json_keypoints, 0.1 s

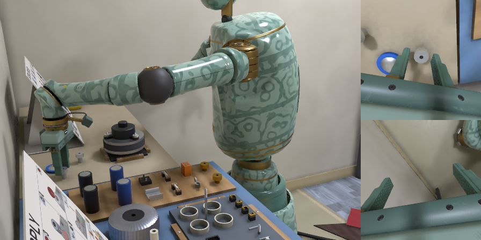R 34 -523 752, -2 -1 -100, 0 100 -1, 110. L 617 374 855, 0 0 -100, 10 100 0, 40. Base. Camera 269 1375 1328, 1 -95 -32, -100 0 -3
{"right": {"points": [36.5, -521.7, 872.1, 34.6, -588.1, 752.9, 34.4, -458.1, 751.4]}, "left": {"points": [616.8, 373.3, 974.8, 619.4, 403.2, 854.8, 613.6, 343.8, 854.8]}, "base": [0.0, 0.0, 0.000]}

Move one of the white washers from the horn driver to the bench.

{"right": {"points": [36.2, -521.8, 872.3, 34.3, -588.2, 753.0, 34.1, -458.2, 751.5]}, "left": {"points": [615.2, 370.4, 1003.2, 619.3, 400.1, 883.2, 610.4, 341.1, 883.2]}, "base": [0.0, 0.1, 0.000]}
